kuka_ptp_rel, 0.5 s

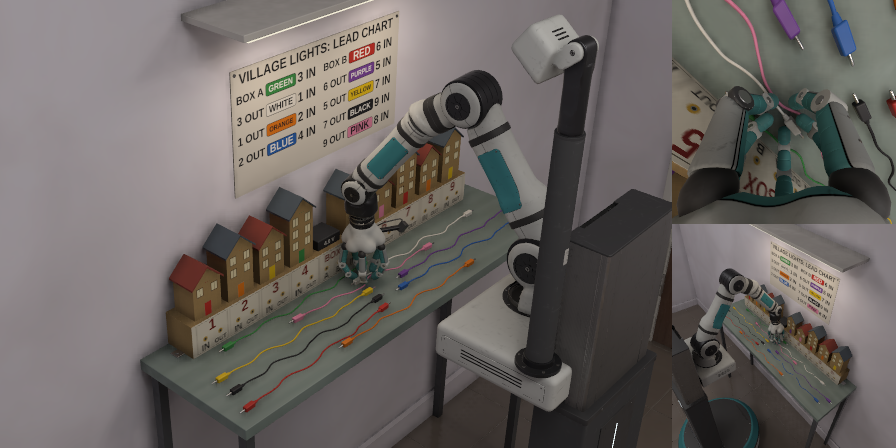R joints -3 28 114 -11 39 -78, 539 -4 880, 0 -12 -99, 0 99 -12, 35, tips 0 -24 147, 21 -7 147, 14 20 147, -17 23 147, -21 -7 147. Torso joints 667. Base. Camera -800 1597 2229, 58 -64 -50, -74 -67 1

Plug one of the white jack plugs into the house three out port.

PTP_REL {A1 -0.34, A2 0.20, A3 -0.02, A4 -0.02, A5 -0.13, A6 0.38}
GRIP(15.0)
SET_thumb({thumb_x 0.0, thumb_y 7.7, thumb_z -1.6})
SET_index({index_x -9.2, index_y 4.0, index_z -3.2})
SET_middle({middle_x -5.1, middle_y -7.5, middle_z -3.1})
SET_ring({ring_x 5.7, ring_y -7.7, ring_z -2.8})
SET_little({little_x 9.3, little_y 3.3, little_z -3.2})
